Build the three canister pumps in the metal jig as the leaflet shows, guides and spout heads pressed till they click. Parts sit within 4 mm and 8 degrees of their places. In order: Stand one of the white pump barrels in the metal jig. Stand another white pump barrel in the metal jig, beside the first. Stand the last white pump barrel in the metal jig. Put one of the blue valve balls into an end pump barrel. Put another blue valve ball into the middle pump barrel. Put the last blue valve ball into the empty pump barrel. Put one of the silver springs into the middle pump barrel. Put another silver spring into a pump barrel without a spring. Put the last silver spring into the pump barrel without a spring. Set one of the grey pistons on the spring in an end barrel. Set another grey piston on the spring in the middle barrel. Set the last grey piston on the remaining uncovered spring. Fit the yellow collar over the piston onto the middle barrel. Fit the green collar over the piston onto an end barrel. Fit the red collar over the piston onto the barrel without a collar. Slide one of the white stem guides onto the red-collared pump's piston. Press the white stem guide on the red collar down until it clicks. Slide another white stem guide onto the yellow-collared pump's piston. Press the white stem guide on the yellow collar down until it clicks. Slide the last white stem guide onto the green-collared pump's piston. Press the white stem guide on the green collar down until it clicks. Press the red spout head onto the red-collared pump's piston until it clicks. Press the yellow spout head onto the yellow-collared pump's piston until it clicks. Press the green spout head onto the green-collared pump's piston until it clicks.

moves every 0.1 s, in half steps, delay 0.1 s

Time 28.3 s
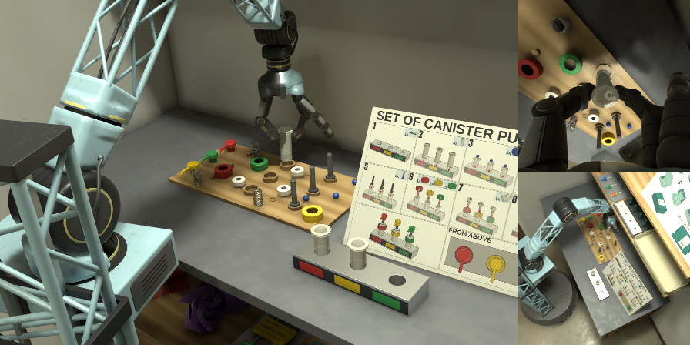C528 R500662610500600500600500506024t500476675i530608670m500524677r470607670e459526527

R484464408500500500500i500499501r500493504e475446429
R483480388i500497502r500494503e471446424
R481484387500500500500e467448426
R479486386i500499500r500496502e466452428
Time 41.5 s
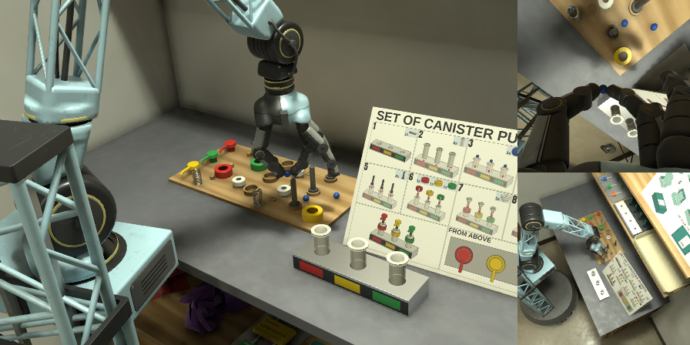C528 R501654533501600500600499507009t500482675i530594676m500515678r470595676e439502483

R543526399
R545526405
R548526417
R542522432
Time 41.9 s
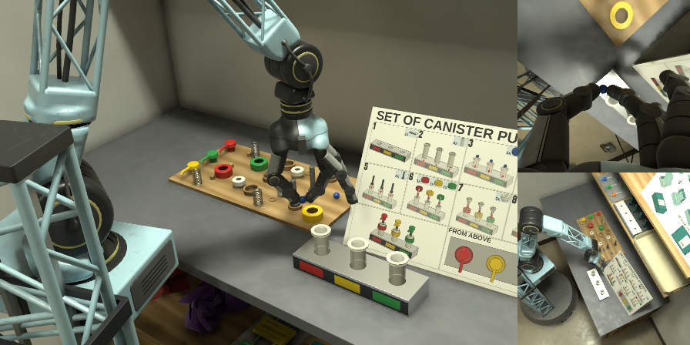C528 R509659514500600501600500507009t500482675i530594676m500515678r470595676e444502479

R531516453
R518508473
hold
hold
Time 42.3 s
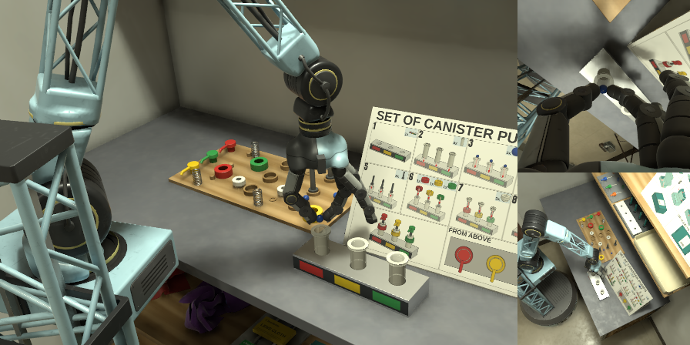C528 R515662505500600500600500507009t500482675i530594676m500515678r470595676e447503479

hold
R499508502
R499516502
R499520502
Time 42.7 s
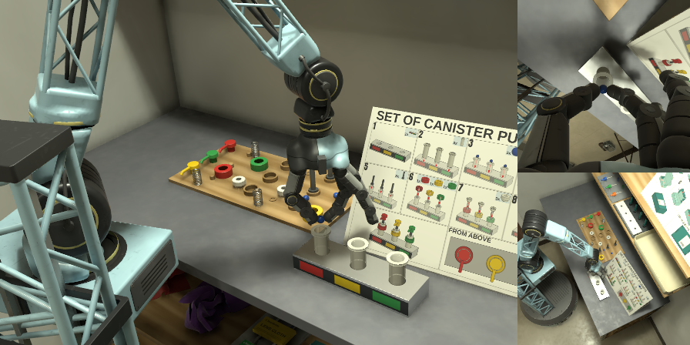C528 R515662505500600500600500507009t500482675i530594676m500515678r470595676e448504479

R499518502e517506499
hold
hold
hold
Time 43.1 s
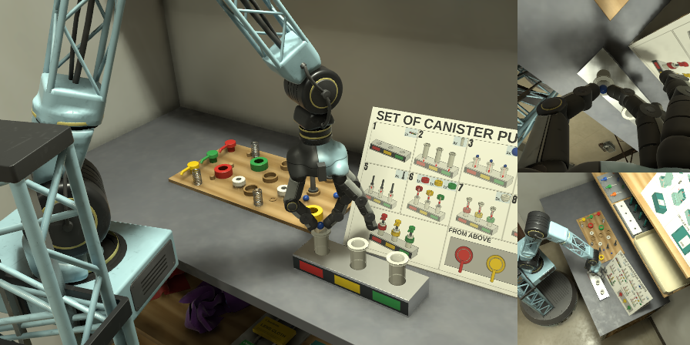C528 R515665505500600500600500507009t500482675i530594676m500515678r470595676e451505479

R499500502
hold
R500500500t500503499m500494498
R500498500t500499500m500499500
Rm500501500
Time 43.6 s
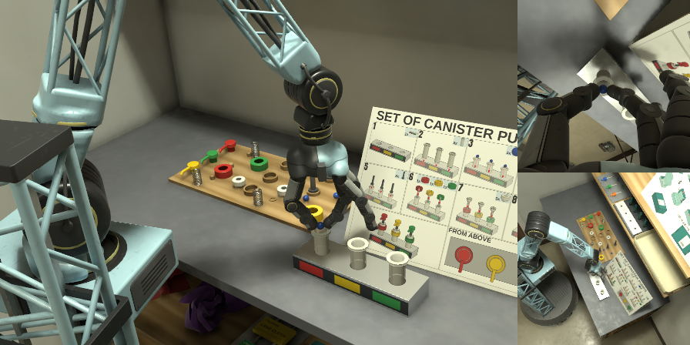C528 R514665505500600500600500507010t500481676i530594676m500515678r470595676e451505479

R500498500
Rt500499500m500501500
Ri500502499m500502500r500502499
Rt500495500i500504498m500506500r500504498
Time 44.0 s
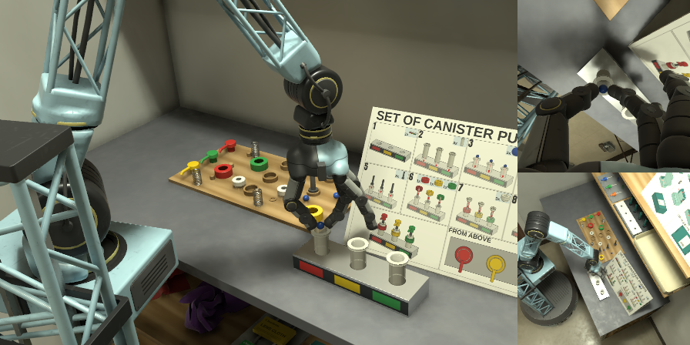C528 R514665505500600500600500507013t500480676i530595676m500517678r470595676e450504479

Rt500493500i500516491m500507500r500515492
Rt500495500i500520489r500520488
Ri500517490r500519488
R494496506t500499500i500515490r500515489
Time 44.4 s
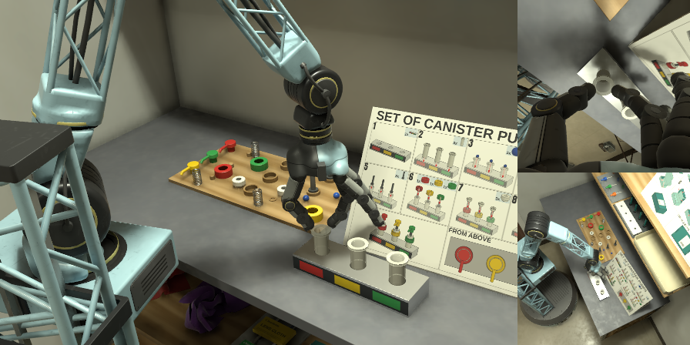C528 R515665505500600500600500507025t500474676i530613666m500523678r470614665e450504479

R485492512i500510492r500510493
R469482530i500507494r500506495
R451472549r500503497
R443464572i500505496
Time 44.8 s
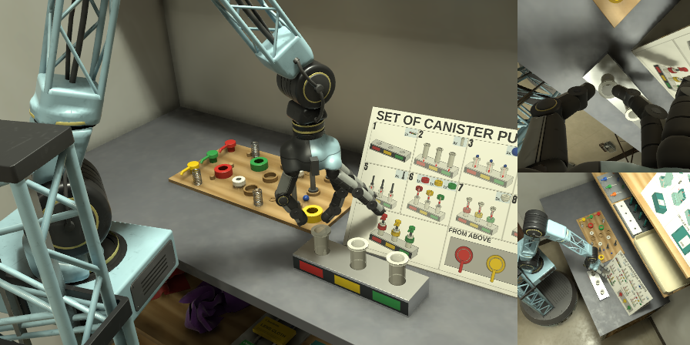C528 R509662511500600500600500507026t500474676i530620661m500524678r470623658e445503480

R442464589i500505496
R451470600
R463478607r500501500
R476486613
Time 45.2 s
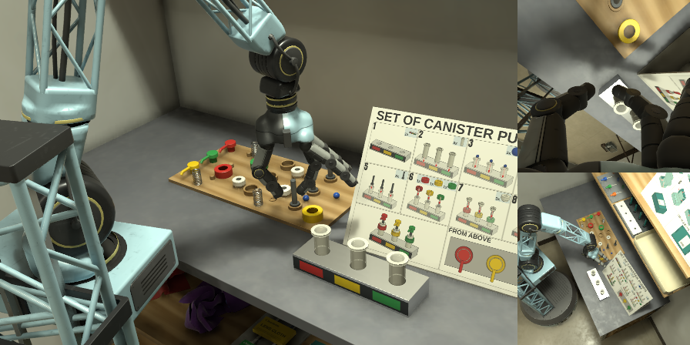C528 R499656530501600499600499507026t500474676i530624658m500524678r470625657e438501483

R492492617
R508504615
R528514610
R551528593e569538559
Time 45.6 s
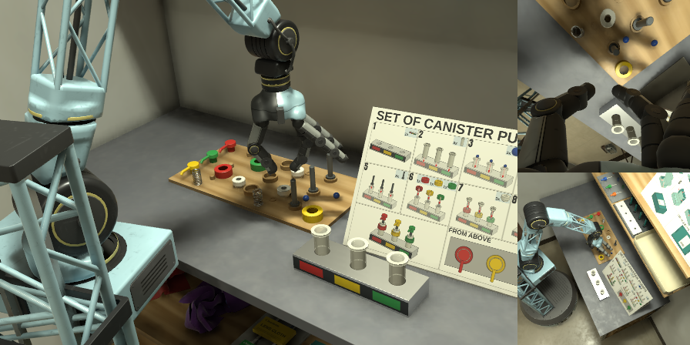C528 R500656553500600499600500507026t500474676i530625657m500524678r470625657e445506494

R573542572e580544557
R589552547e584550550
R596560529
R591566519
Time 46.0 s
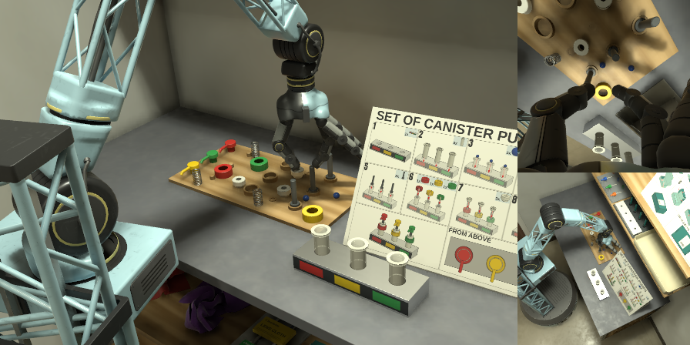C528 R516665565499600499600501507026t500474676i530625657m500524678r470625657e461516505

R577572510
R554564505
R531548501
R512526500
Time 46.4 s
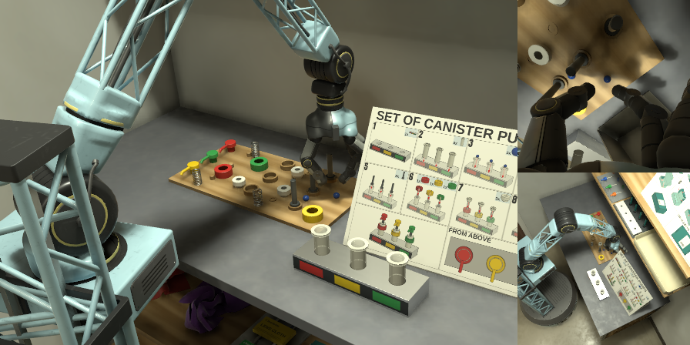C528 R528677567499600500600501507026t500474676i530625657m500524678r470625657e473525512

R503512499
hold
R499500497
hold
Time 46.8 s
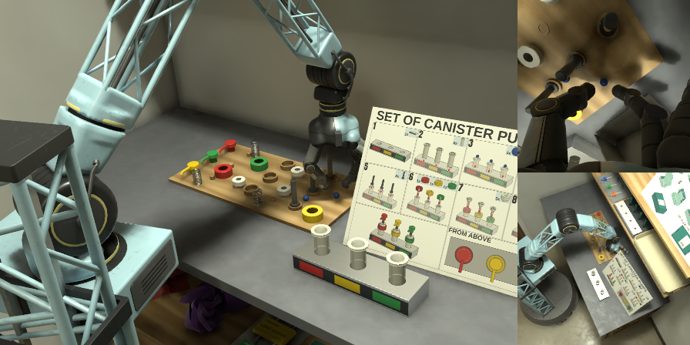C528 R528679567500600500600500507026t500474676i530625657m500524678r470625657e473526512

hold
hold
R500508500
R501516503
R501524503
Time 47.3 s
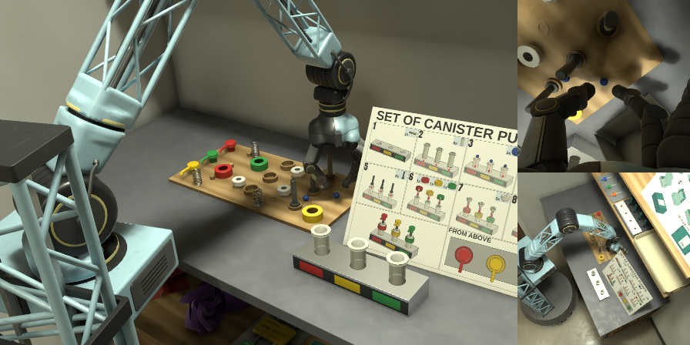C528 R528680567500600500600500506026t500474676i530625657m500524678r470625657e474526513

R501526503t500502500m500497500
R500524500t500505500m500494500
R500518500
R500512500t500505500m500494500
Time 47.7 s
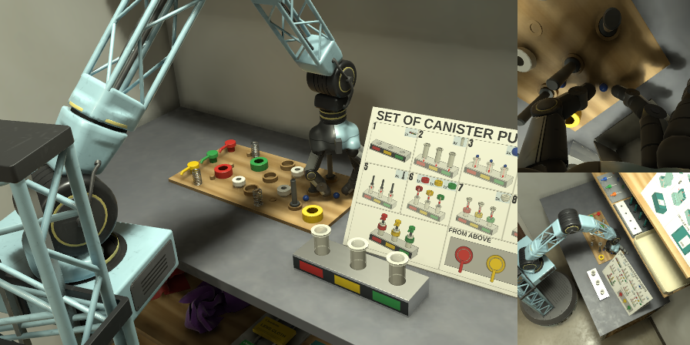C528 R528685567500600500600500507020t500476676i530625657m500520679r470625657e476529515

Rt500505500m500494500
Rt500505500m500494500
Rt500505500m500494500
R498502499t500502499m500496498
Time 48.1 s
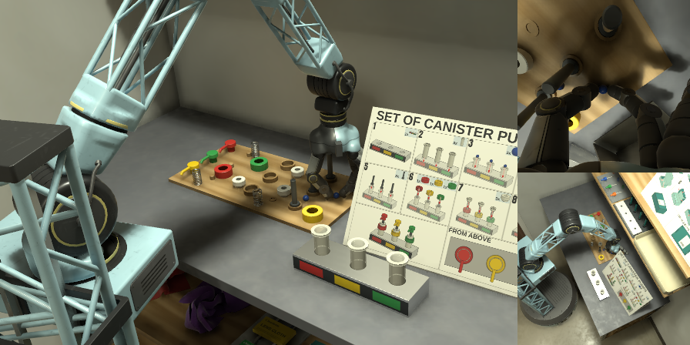C528 R528685567500600500600500506011t500481676i530625657m500516679r470625657e476529515

Rt500504498i500497502m500492496r500497502
Rt500507497i500493506m500487494r500493506
Ri500493506r500493506
Ri500492506r500492506
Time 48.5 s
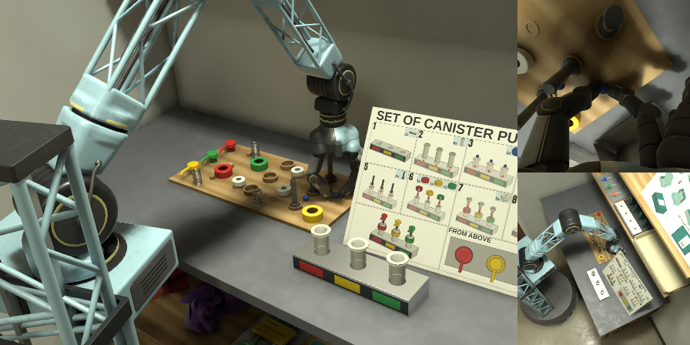C528 R528685567500600500600500506009t500482676i530620661m500514678r470621661e476529515

R500494500i500492506r500492506
R500482500i500492506r500492506
R492460497t500507497i500492505r500492505
R478438490i500492505r500492505
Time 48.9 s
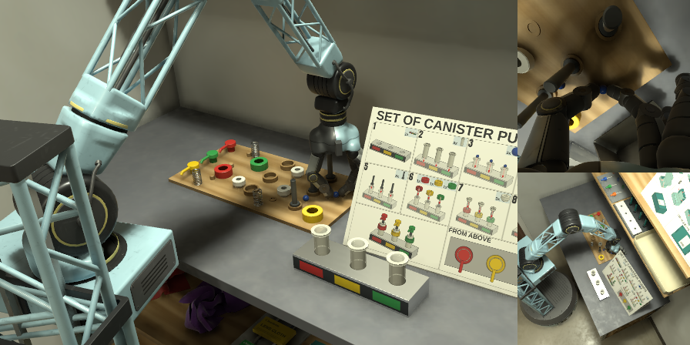C528 R528683567500600500600500506009t500482676i530611668m500514678r470611668e474527513

R460422481i500493504r500493505
R441418473i500492504r500492504e435440450
R425422465r500495502e426438444
R418430461i500494503r500500499e422442444
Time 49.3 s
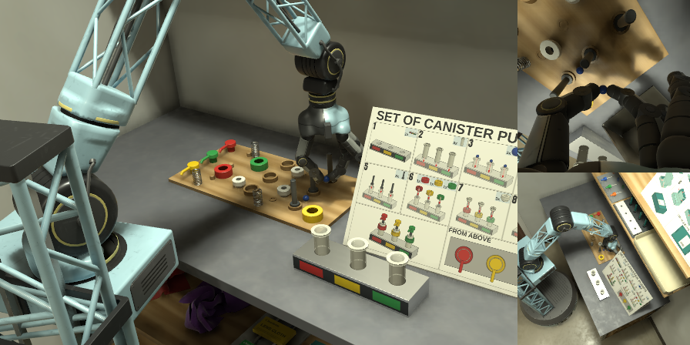C528 R519668563500600501600500507009t500482675i530601673m500514678r470601674e461515504

R419436452i500494503r500497501
R424440441r500494503
R441446423499502502500
R463456406
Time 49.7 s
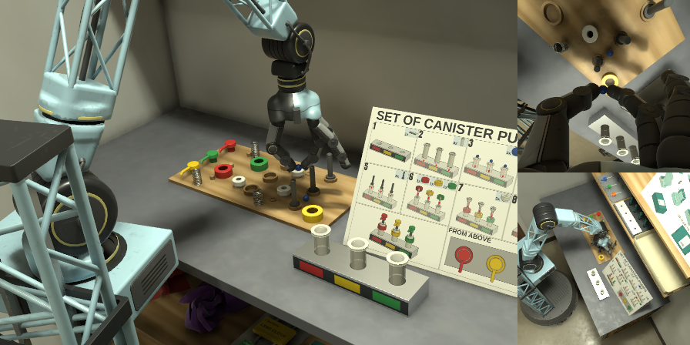C528 R503656552501600501600499507009t500482675i530595676m500514678r470597675e444505491

R493470395499504502500
R518484389499506502500
R535496392499508502500
R548506395499508502500
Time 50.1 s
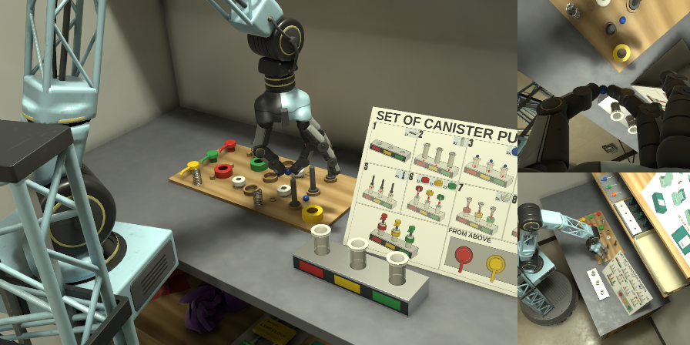C528 R502651531501600501600499503009t500482675i530595677m500514678r470595676e437501481

R554514399499506502500
R559520403499504502500
R566526407497504501500
R570530412
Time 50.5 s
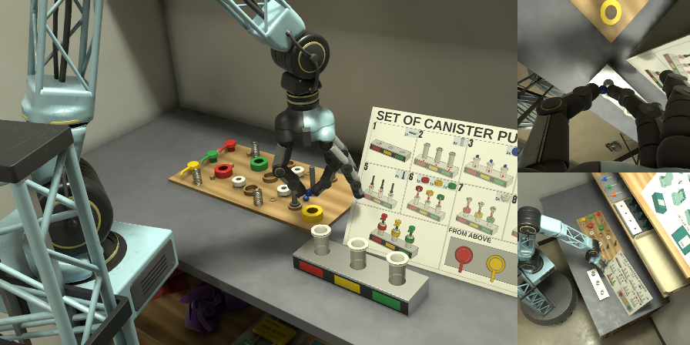C528 R513654511500600501600500500009t500482675i530595677m500514678r470595676e443502478

R568532418498504499500
R566530426
R554526440498502499500e551516488
R538520460
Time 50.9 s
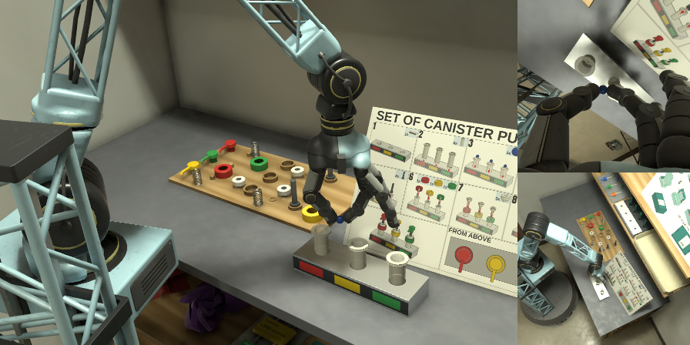C528 R527660495499600501600501497009t500482675i530595677m500514678r470595676e454506476

R522510478
R507504493
hold
hold
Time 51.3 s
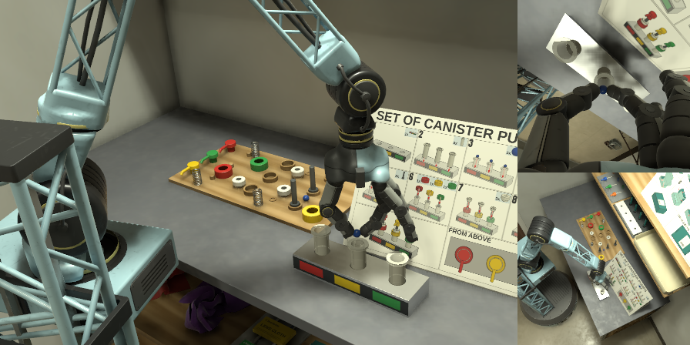C528 R531662491500600500600500497009t500482675i530595677m500514678r470595676e457506475

R502506501
R502514501
R502518501
R500518500
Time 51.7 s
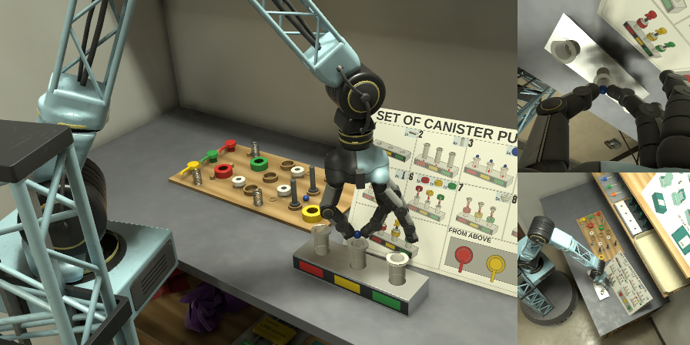C528 R531664492500600500600500497009t500482675i530595677m500514678r470595676e459507476

R500510500
R500504500
hold
hold
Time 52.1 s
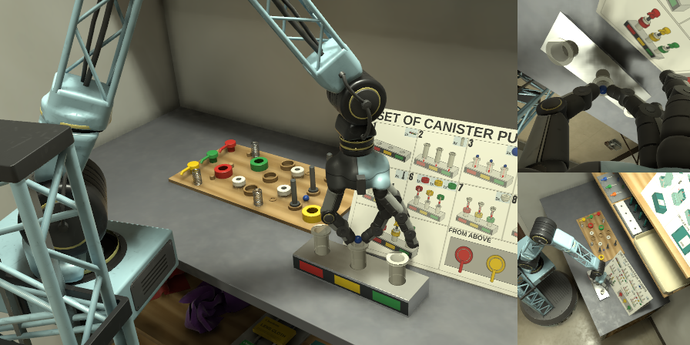C528 R531665492500600500600500497009t500482675i530595677m500514678r470595676e460508476

Rt500504499m500494498
R500498500t500501500m500499500
Rt500499500m500501500
hold
Rt500499499m500501499
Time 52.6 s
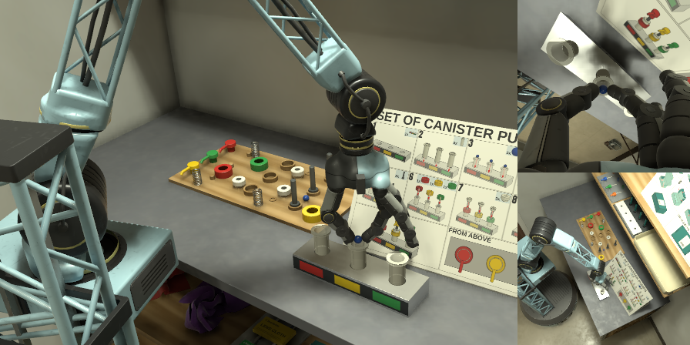C528 R531665492500600500600500497012t500480676i530595677m500516678r470595676e460508476

Rt500498500
Rt500494500i500502499m500505500r500502499
Rt500493500i500516492m500508500r500515492
Ri500520488m500507500r500522487
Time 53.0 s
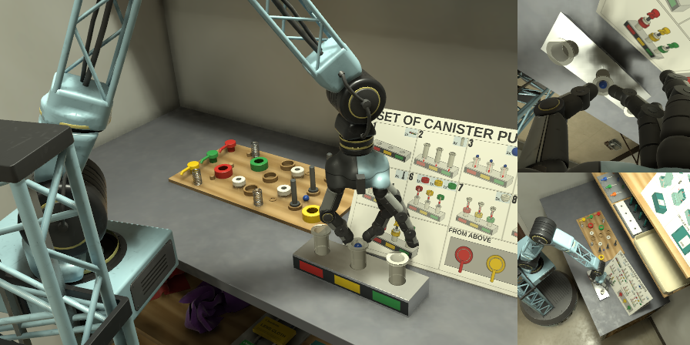C528 R531665492500600500600500497021t500476676i530599675m500520678r470599675e460508476

R498498503500502500500t500498500i500520487r500522486
R493492510500504500500i500514489r500514489
R485484523500506500500i500511491r500509493
R468482548500508500500r500505495
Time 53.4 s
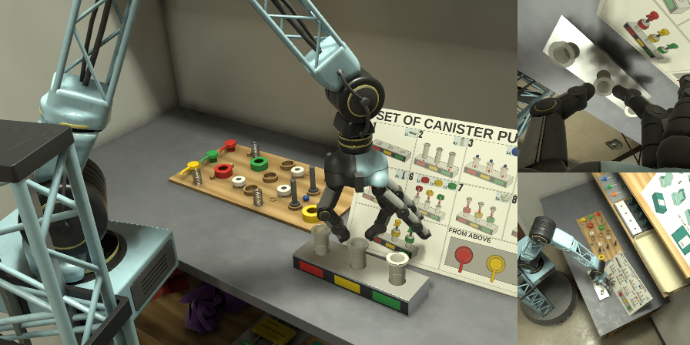C528 R530664494500600500600500495027t500474676i530620660m500524678r470621660e458507477

R453482572500510500500i500504497r500504497
R442484589500514500500
R439484596500518500500i500501499r500501499
R440488599500524500500
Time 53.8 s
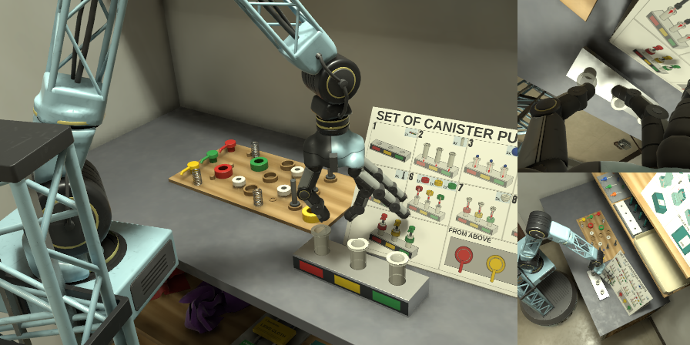C528 R519660510500600500599500485027t500474676i530625657m500524678r470625657e450504482

R441488600500526500500
R443488601502528501500i500503497r500504497
R445488602502530501500
R446490604502530501500r500503497
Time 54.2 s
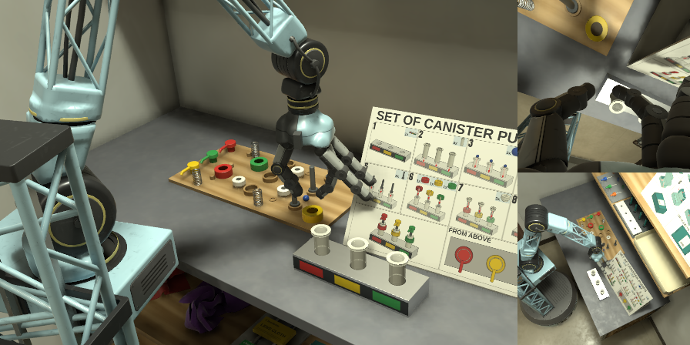C528 R508658530500600500594500466027t500474676i530622660m500524678r470624658e443504488

R448492605500532500500e487504530
R454498606500534500500i500504496
R467508605503536499500
R488524598503536499500
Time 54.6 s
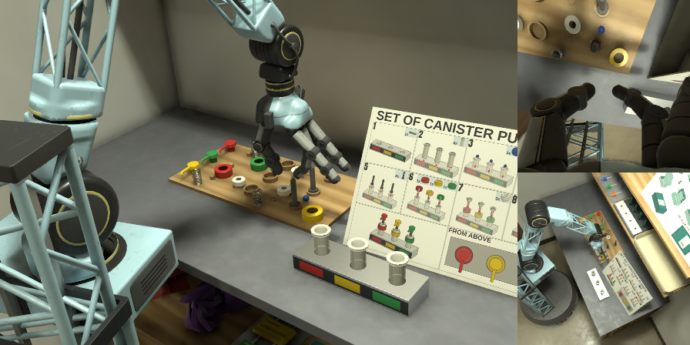C528 R499657551500600499583499444027t500474676i530622659m500524678r470625657e442505496

R512536580503536499500i500503497
R537548553500534500500
R550558533500532500500i500503497
R553570521501528498500
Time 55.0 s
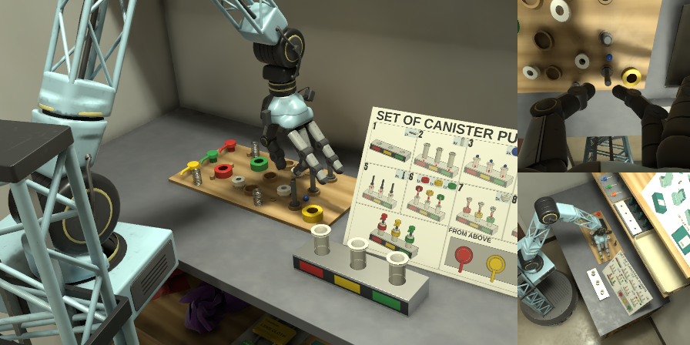C528 R504666564500600499567499426027t500474676i530621660m500524678r470625657e449513510

R545572515503522499500
R529558510
R513538502501504498500i500503497
R503516499
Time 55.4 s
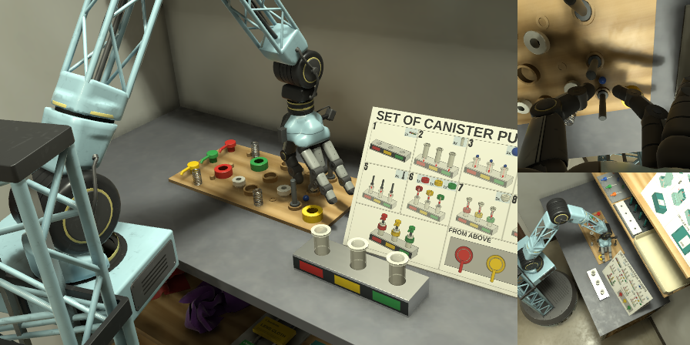C528 R511678566499600500559500419027t500474676i530621660m500524678r470625657e458520518

hold
Ri500503497
R501500498
Ri500503497
R500506500i500503497
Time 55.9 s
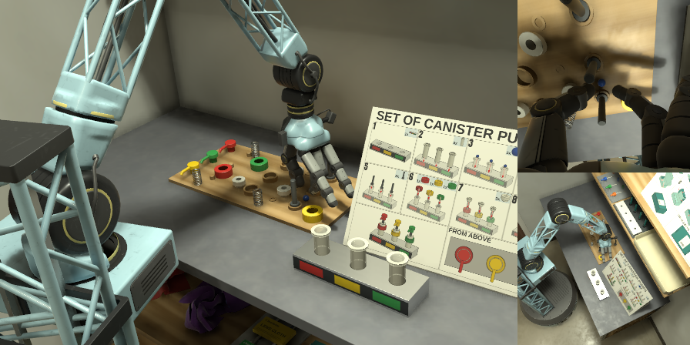C528 R511679566500600500559500419027t500474676i530619662m500524678r470625657e457520519

R500512500500502500500i500503497
R498522499i500506494
R498528499500502500500
R498528499t500503500m500496500
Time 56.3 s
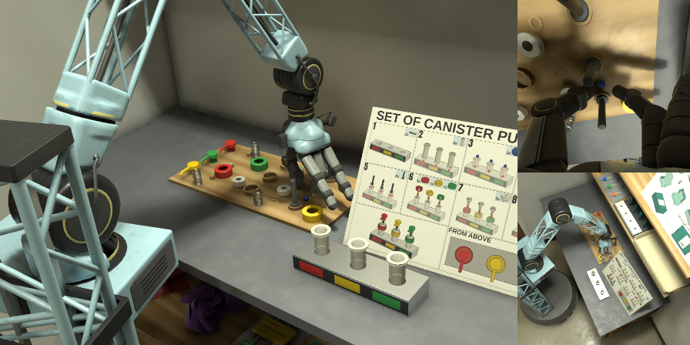C528 R511682566500600500559500419027t500474676i530618663m500524678r470625657e459522521

R498522499t500504500
R500512500t500504500m500496500
Rt500504500m500495500
Rt500504500
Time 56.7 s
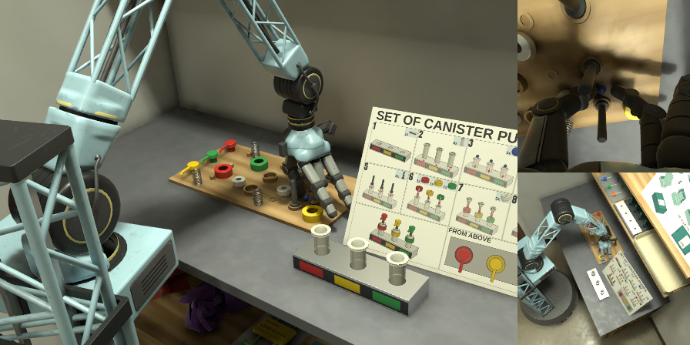C528 R511686566500600500558500419019t500478676i530619662m500520678r470625657e460523522

Rt500504500m500495500
Rt500504500m500495500
Rt500504500m500495500
Rt500501500m500498499
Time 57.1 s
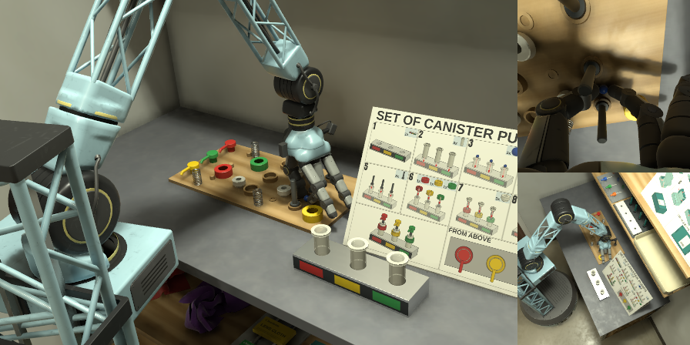C528 R511686566500600500558500419011t500481676i530619662m500516678r470625657e460523522

Rt500503499i500504496m500494497r500497503
Rt500506497i500500499m500490495r500493506
R498498499t500507497i500496503m500489495r500493506
R498486499t500507497i500495504m500489496r500492506
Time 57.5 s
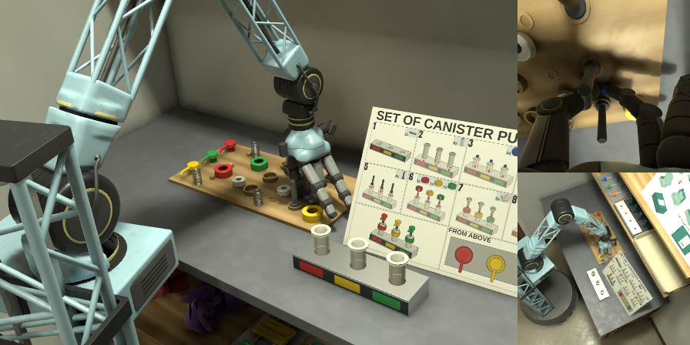C528 R510686566500600500558500419009t500482676i530616665m500515677r470621661e460523522

R500466500i500496503r500492506e490482479
R500438500i500497502r500492506
R499418497r500492505
R492408490i500498501r500492505
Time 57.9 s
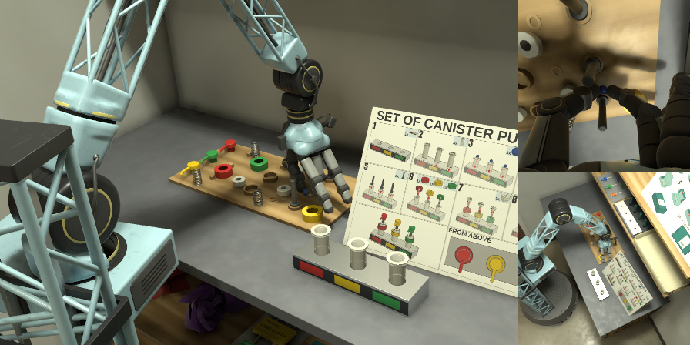C528 R510677566500600500558500419009t500482675i530609669m500515677r470611667e456518516

R488410478500498500500i500497501r500492505
R479418460499488502500i500497502r500492505
R471432442499478502500i500495503r500493504
R470452433499468502500i500494503
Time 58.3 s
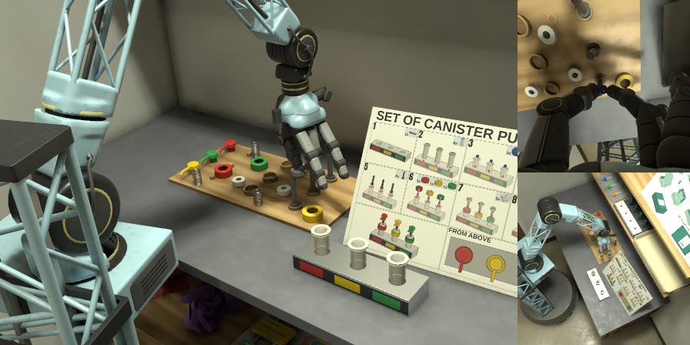C528 R507660560500600500562500422009t500482675i530606671m500515677r470602673e446509503

R478468424499464502500i500497501
R498480412499462502500i500497501r500498501
R512486405499462502500i500496502
R525492407499460502500
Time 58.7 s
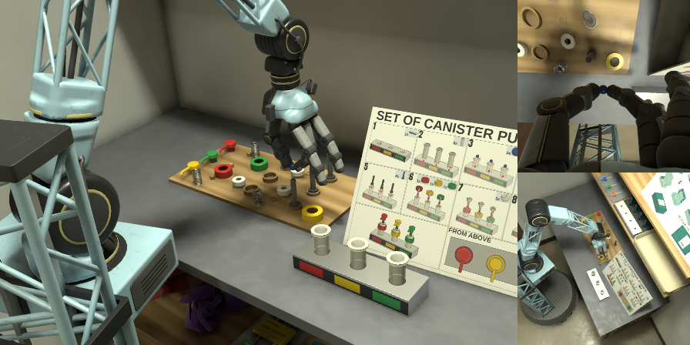C528 R504654544501600500580500440009t500482675i530601674m500515677r470598675e440503491

R534494412499460502500i500495502r500499500
R539498418499462502500
R543498423499464502500
R542500429498462499500i500499500r500498501
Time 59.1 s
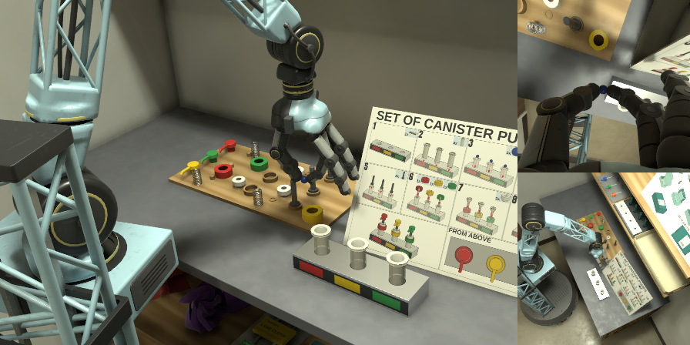C528 R511653527500600501593500464009t500482675i530595676m500515677r470597676e441502484

R541502434498460499500
R543504435498460499500
R548506431499462502500
R553510427499462502500
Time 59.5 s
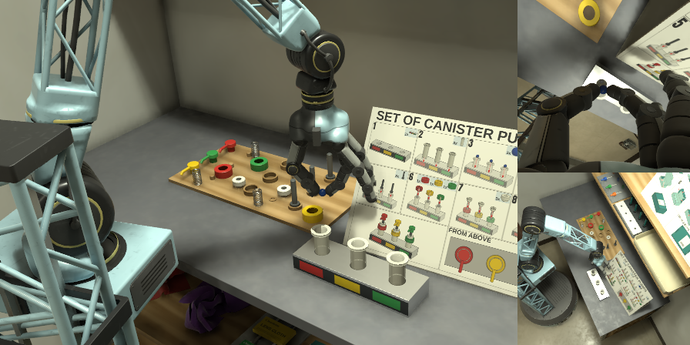C528 R519653513500600500600500491009t500482675i530594676m500515677r470595676e446503481

R553512427500464500500
R546512437498462499500
R540510447498462499500
R533510457498460499500
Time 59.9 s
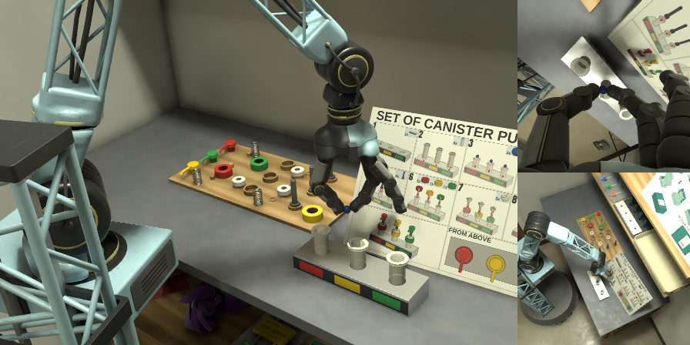C528 R529655499500600500598500518009t500482675i530594676m500515677r470595677e453505478

R532510459500460500500
R531510460500460500500
R531510460500462500500e528510475
R531512460498462499500
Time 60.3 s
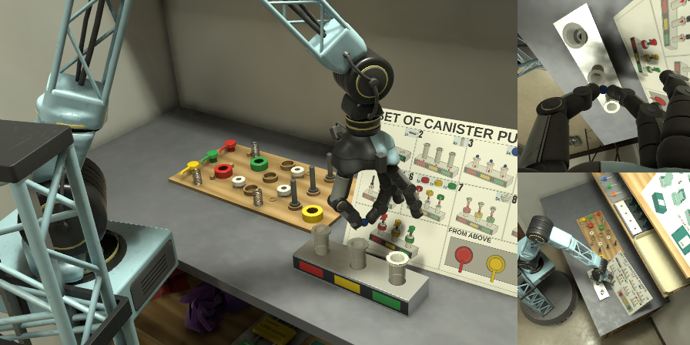C528 R536657491500600500590500544009t500482675i530594676m500515677r470595677e458507474

R533512457500460500500
R537514458500460500500
R539514456500464500500
R531514463501474498500
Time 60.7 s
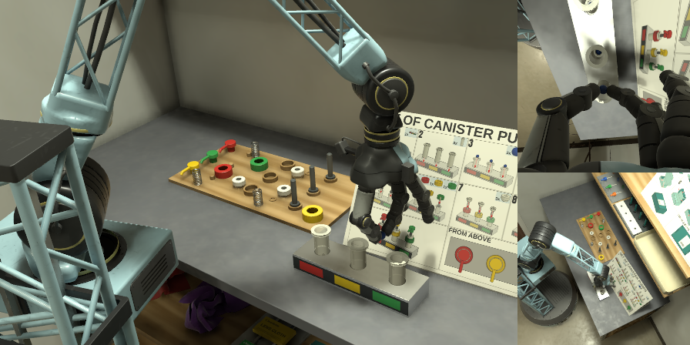C528 R543660483500600500574500567009t500482675i530594676m500515677r470595677e465510469

R522510474501484498500
R510504488498492499500
R503500495
hold
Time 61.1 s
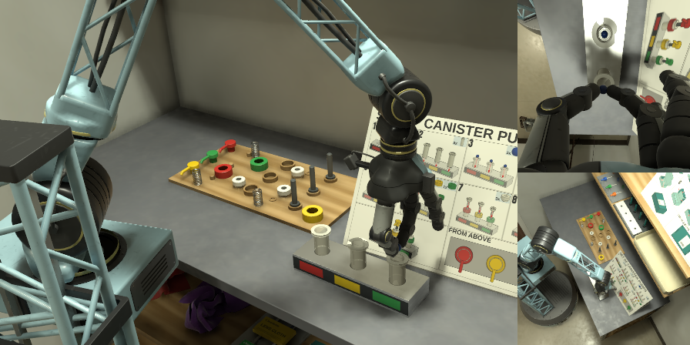C528 R547662478500600500566500575009t500482675i530594676m500515677r470595677e467511467

hold
R500508500
R499514502
R499518502
